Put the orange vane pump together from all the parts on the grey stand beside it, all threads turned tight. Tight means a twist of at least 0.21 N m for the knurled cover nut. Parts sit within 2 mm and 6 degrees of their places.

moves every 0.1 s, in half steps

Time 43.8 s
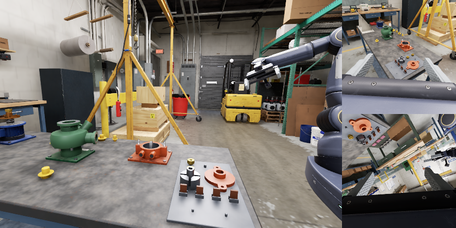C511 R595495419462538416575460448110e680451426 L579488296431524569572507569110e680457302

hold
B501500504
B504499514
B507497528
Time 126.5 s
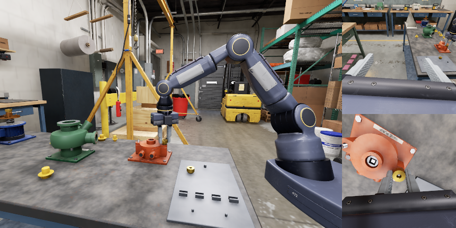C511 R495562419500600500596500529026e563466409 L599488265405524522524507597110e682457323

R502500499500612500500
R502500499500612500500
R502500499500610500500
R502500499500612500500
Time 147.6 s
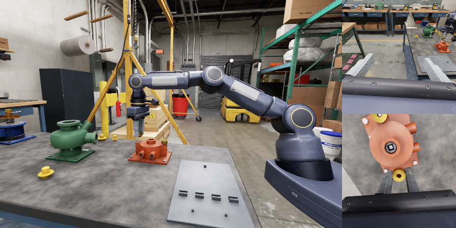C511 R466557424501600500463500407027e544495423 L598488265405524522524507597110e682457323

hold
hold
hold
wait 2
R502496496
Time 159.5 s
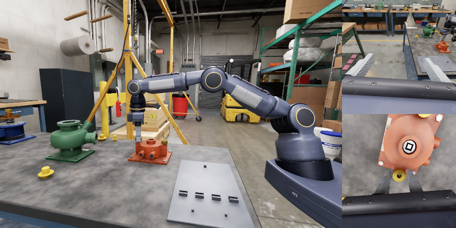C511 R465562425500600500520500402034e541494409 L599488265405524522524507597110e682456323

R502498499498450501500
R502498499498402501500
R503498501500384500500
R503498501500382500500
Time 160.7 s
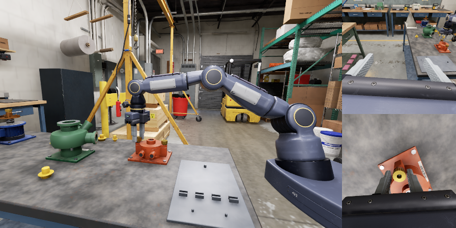C511 R465562425500600501546500589034e543493415 L599488265405524522524507597110e682456323

R503498501500382500500
R502498499500380500500
R502498499500382500500
R503498501500382500500
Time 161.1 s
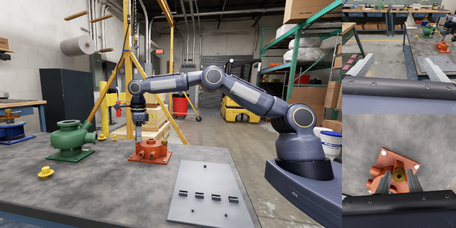C511 R465562425500600500461500592034e543494418 L599488265405524522524507597110e682456323

R503498501500382500500
R502498499500380500500
R502498499500382500500
R502498499500384500500
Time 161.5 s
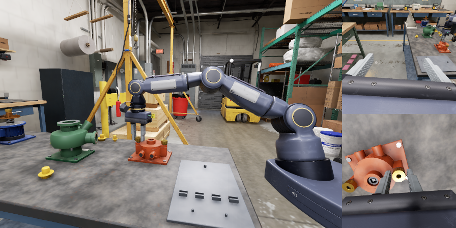C511 R465562425500600500404500528034e543494420 L599488265405524522524507597110e682456323

R502498499500382500500
R502498499500380500500
R503498501500384500500
R503498501498384501500
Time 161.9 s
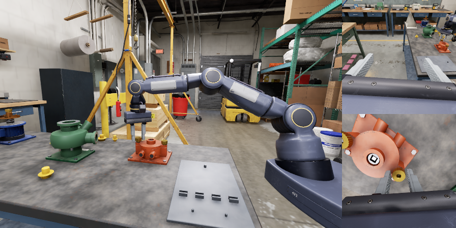C511 R465562425500600500417500444034e543496422 L599488265405524522524507597110e682456323

R502498499498380501500
R502498499500388500484
R502498499500428500500
hold
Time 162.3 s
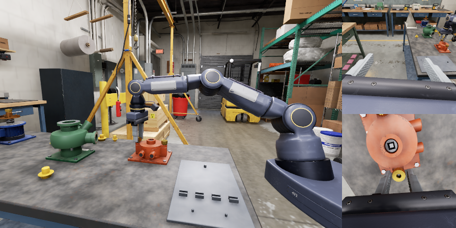C511 R465562425500600500468500405034e543497423 L598488265405524522524507597110e682456323

hold
hold
hold
R502498499500508500500
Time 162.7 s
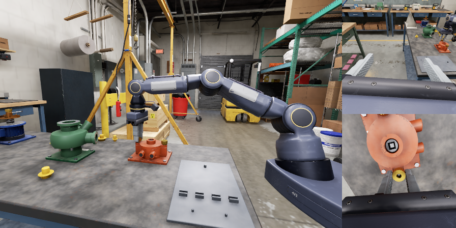C511 R465562425500600500467500406027e543497423 L599488265405524522524507597110e682456323

R502498499500548500500
R502498499500592500500
R502498499500616500500
R502498499500618500500
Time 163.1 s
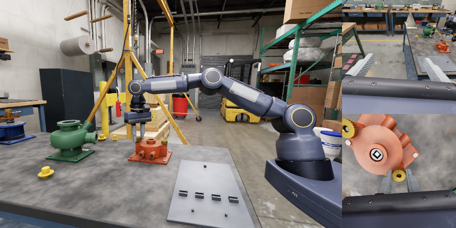C511 R465562425500600499415500447027e543496422 L599488265405524522524507597110e682456323

R502498499502618499500
R502498499502618499500
R502498499500618500500
R502498499500618500500
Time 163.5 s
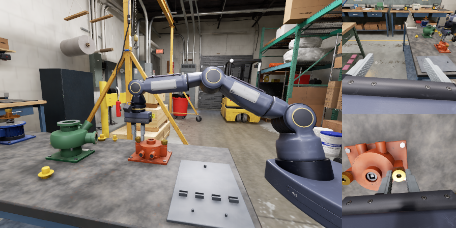C511 R465562425500600500405500531027e543495420 L599488265405524522524507597110e682456323

R502498499500620500500
R499498498500620500500
R499498498500618500500
R500498500500620500500
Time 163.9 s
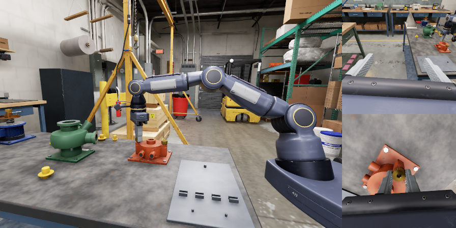C511 R466562425500600500465500594027e543494418 L599488265405524522524507597110e682456323

R500498500501616502500
R500498500501616502500
R500498500500618500500
R500498500500618500500
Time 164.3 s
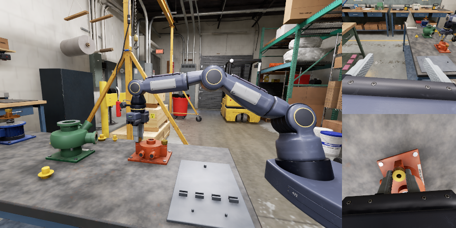C511 R466562425500600500550500586027e543493415 L599488265405524522524507597110e682456323

R500498500500620500500
R500498500502618499500
R500498500502618499500
R501498502501618502500
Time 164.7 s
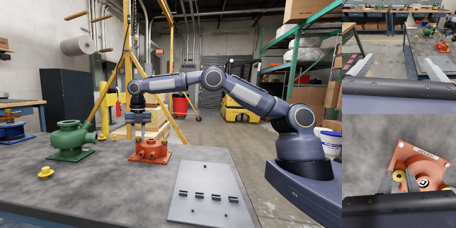C511 R465562424501600500599499516027e542494413 L598488265405524522524507597110e682456323

R501498502501618502500
R501498502502618499500
R501498502502620499500
R501498502500618500500
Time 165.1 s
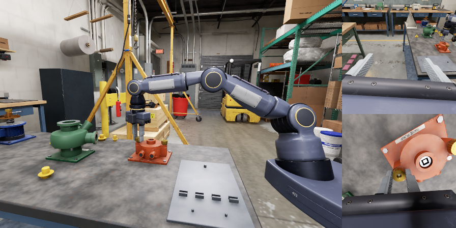C511 R465562425501600500575499434027e541494410 L598488265405524522524507597110e682456323

R501498502501620502500
R503498501503610501510
R503498501500572500507
R503498501500526500500
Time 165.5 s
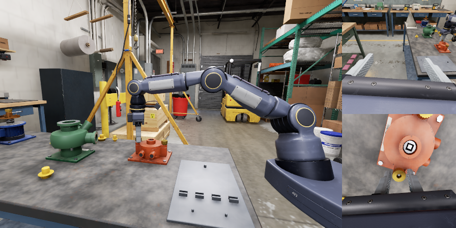C511 R465562425500600499521499402037e541494408 L598488265405524522524507597110e682456323

hold
hold
hold
R502498499
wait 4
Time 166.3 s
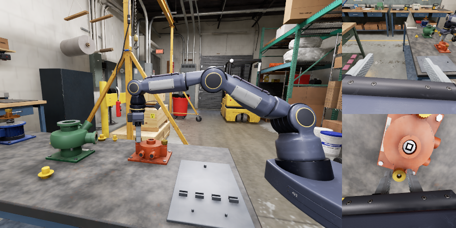C511 R465562425500600500520500402034e541494408 L599488265405524522524507597110e682456323

R502498499500450500500
R502498499500402500500
R503498501500382500500
R503498501500382500500
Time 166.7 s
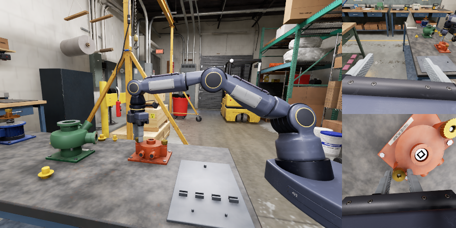C511 R465562425501600500571500429034e541494410 L599488265405524522524507597110e682456323

R503498501500384500500
R502498499498382501500
R502498499498380501500
R503498501500380500500
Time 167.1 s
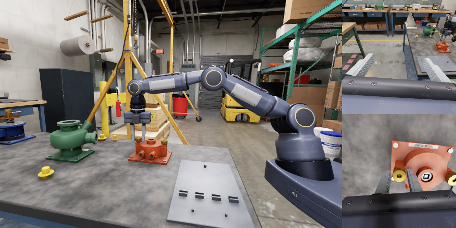C511 R465562425500600500600500509034e542493412 L599488265405524522524507597110e682456323

R503498501500382500500
R502498499500380500500
R502498499500382500500
R502498499500382500500
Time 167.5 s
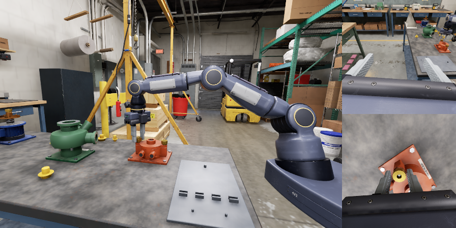C511 R465562425500600500556500583034e542493415 L599488265405524522524507597110e682456323

R503498501500382500500
R503498501500382500500
R502498499500382500500
R502496499500382500500
